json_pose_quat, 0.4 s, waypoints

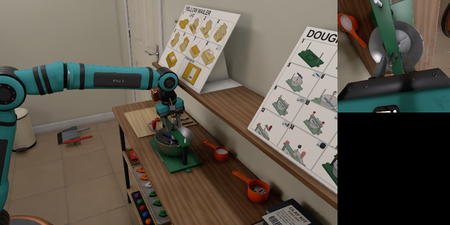R 844 84 137, 13 2 -99, -98 -12 -13, 41. Base. Camera 557 -900 722, 23 86 -45, 96 -27 -2
{"arm": {"position": [0.844, 0.084, 0.137], "rotation": [0.050, -0.746, 0.662, -0.045], "gripper": 0.041}, "base": [0.000, 0.000, 0.000]}

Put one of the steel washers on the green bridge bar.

{"arm": {"position": [0.822, 0.217, 0.151], "rotation": [0.103, -0.858, 0.496, -0.083], "gripper": 0.038}}
